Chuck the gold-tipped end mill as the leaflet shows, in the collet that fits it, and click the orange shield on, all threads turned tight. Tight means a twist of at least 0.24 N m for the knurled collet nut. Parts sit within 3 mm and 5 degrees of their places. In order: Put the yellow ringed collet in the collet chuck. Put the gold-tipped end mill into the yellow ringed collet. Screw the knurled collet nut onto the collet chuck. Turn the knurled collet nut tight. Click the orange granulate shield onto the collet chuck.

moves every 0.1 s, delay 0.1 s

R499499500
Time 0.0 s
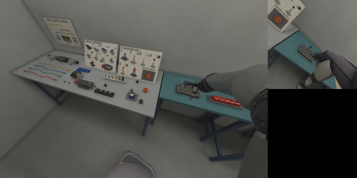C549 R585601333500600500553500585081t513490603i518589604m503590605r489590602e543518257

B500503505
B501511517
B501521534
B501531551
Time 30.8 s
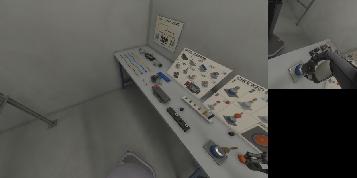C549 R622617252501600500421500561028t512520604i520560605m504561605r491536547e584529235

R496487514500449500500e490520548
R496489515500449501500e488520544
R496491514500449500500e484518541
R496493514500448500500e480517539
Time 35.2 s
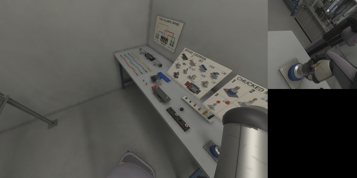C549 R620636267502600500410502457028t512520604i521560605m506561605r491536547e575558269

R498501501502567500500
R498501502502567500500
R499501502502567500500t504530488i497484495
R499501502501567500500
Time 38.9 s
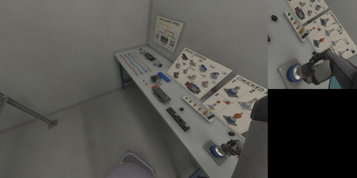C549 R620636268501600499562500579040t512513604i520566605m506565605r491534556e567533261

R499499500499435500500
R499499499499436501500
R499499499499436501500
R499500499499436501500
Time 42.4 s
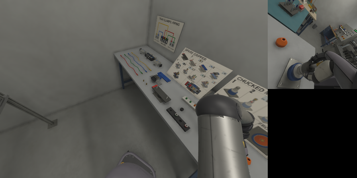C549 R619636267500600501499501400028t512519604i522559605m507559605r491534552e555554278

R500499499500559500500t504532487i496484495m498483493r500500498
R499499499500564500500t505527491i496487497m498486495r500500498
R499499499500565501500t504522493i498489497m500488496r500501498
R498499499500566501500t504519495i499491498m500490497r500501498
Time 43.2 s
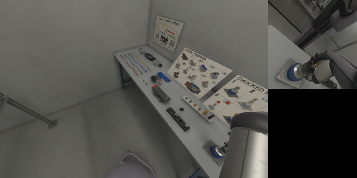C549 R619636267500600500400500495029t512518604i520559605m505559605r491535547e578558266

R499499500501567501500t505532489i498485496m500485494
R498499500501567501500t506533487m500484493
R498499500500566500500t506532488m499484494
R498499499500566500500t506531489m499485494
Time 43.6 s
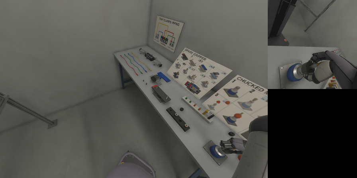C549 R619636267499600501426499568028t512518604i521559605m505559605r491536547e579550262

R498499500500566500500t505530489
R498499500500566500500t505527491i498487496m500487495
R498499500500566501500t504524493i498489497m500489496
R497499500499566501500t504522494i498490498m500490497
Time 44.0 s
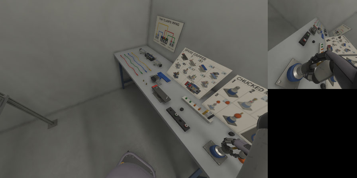C549 R620636267500600501496499600028t513518604i520559605m505559605r491536547e574542263

R497499500499567501500t503520495i498491498m500491497
R497499500499566500500t503519495
R498499500499566500500i499492498m500492497
R498499500499566500500t504521495i499491498m500491497e462488511
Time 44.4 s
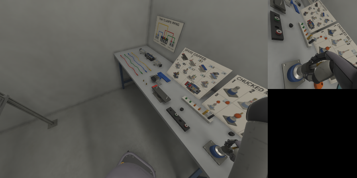C549 R620636267499600501568500574029t512518604i520559605m505559605r491536547e562536267

R498499500499567500500t505524493i499489497m500489496
R497499500499563500500t505527492m500488496
R497500500499544500500i498489497
R497499500500523500500
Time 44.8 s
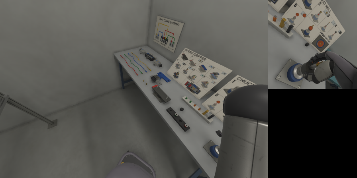C549 R620636267500600501599500510028t512518605i520559605m506559606r491536547e552534270

hold
Rt505524492m499488496
R497499501499500500500
hold
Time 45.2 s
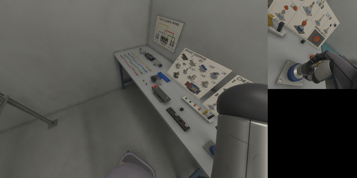C549 R620636267500600502600500504028t513519604i520560605m505559606r491536547e551534270

hold
Rt502518496i499491498m500491497
Rt501506499i500497499m500497499
Rt500499500i500501500m500501500
Rt500498500i500502500m500502500
Rt500497500i500503500m500503500
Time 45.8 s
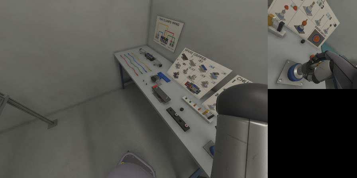C549 R619636267500600501600500503032t513517604i520562605m504561606r491536547e550534270

Rt501496500i500504500m500504500
Rt500496500i500504500m501505499r500499504
Ri500502500m501503499
R499500499500497500500r500499504
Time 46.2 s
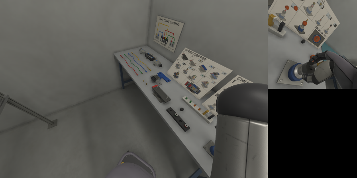C549 R619636267500600501600500504041t513513604i520566605m505566605r491535550e550534270

R500500499500479500500r500499504
R500500499500458499500m500499500r500499504
R500499500500442499500
R499499499500437499500r500500502e539501482
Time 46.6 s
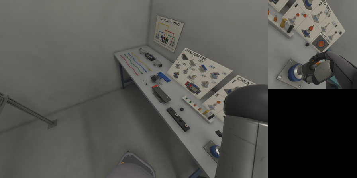C549 R620636267500600501591500541041t513512604i520566605m505566605r491534554e557534268

R499499500500436500500t500501500
R498500499500436500500e540509482
R498499500500435500500
R498499499501435500500
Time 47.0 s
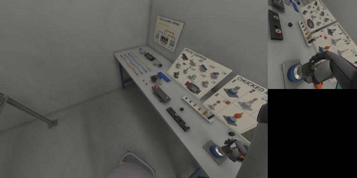C549 R619636267500600500546500589040t513513604i520566605m505565605r491534555e567534263

R499499499500435500500
R499499499500436500500
R499499499500436500500
R499500499500436500500
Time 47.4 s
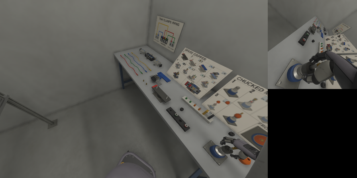C549 R619636267500600501461499592040t513513604i520566605m505565605r491534555e578543259

R499500499500436500500
R499500500500436500500
R499499500500437500500
R499499500500437499500
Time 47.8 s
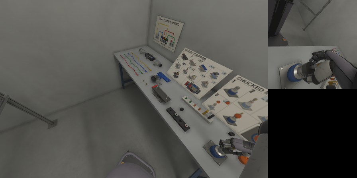C549 R619636267499600501408499539040t513513604i520566605m505565605r491534555e581552261

R499499500500437499500
R498499500500436499500
R498499500500436500500
R499499500500436500500
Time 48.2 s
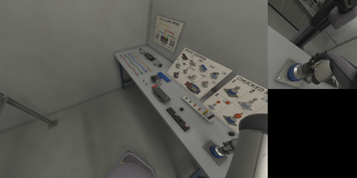C549 R619636267500600501404500473040t513513604i520566605m505565605r491534555e579556265

R499499500500436499500e464503525
R499499500500436499500
R498499500500436499500
R499498500500438499500
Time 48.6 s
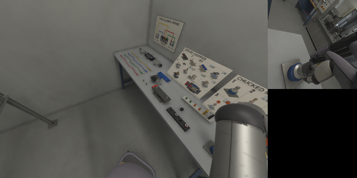C549 R619636267500600501458501409040t513513604i520566605m505565605r491534555e564556275

R499498500499451500500
R499498500499467500500
R500499500499484500500
hold
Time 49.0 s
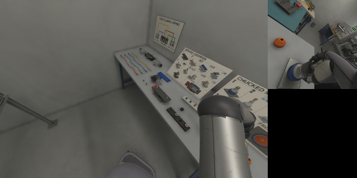C549 R620636267500600500502500400040t513513604i520566605m505565605r491534555e555554278

hold
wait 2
Rt500505500i500495500m500495500
hold
Ri500495500m500495500
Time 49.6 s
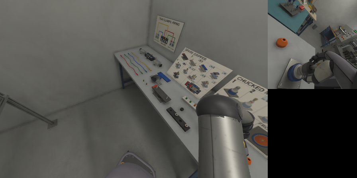C549 R620636267500600500505500400036t513515605i520564605m505563605r491534555e554554278

Rt499501500i500495500m500498500
Rt500506499i500497499m500497499
Rt501522494i499490498m500490497r500500498
Rt504535486i498484495m500483493
Rt503529490i498487496m500487495r500500498
R499499499500511499500i498485496m500485495r500500498
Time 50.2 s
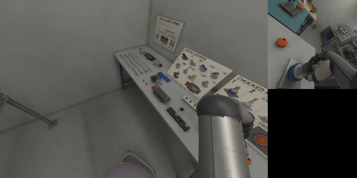C549 R620636267500600500505500400028t513519604i520560605m505560605r491534554e554554278

R499499499500532499500t502528490r500500498
R499499499500552500500t502527490i499486496m499486495r500500498
R499499500500563500500t502526492i499487497m499487496r500500498
R499499500500566500500t502523493i498489497m499488496r500500498
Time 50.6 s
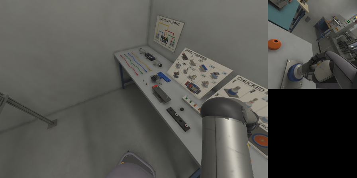C549 R620636267501600500475500403028t513519604i520559605m505560605r491534552e560556277

R498499500500566500500t503524492i498488497r500500498
R498499500500566500500t504525492r500501498
R498499500500565500500t503522493i498489497m500488496r500501498
R498499500500565500500t502517495i498491498m500491497r500501498e523490480
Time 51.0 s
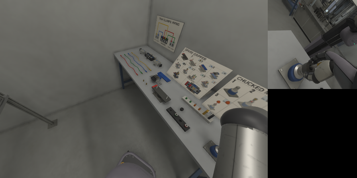C549 R620636267500600499409500458028t513519604i521559605m505560605r491535549e576559269

R499499500500566500500t502517496
R499499500500566500500t502518495r500501499
R499499500500566500500t502521494i499490498m500490497
R499499501500565500500t503524493i499488497m500489496
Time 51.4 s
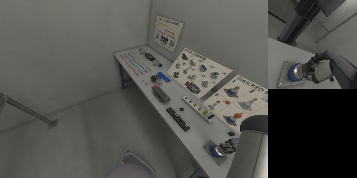C549 R620636267500600499406500535029t513519604i520560605m505560605r491536547e580554264

R499499501500566500500t503529490i498485496m500486495
R499499501500566500500t504533487i498483495m500484494
R499499501500566499500t503534486
R499499501499565500500t503533487
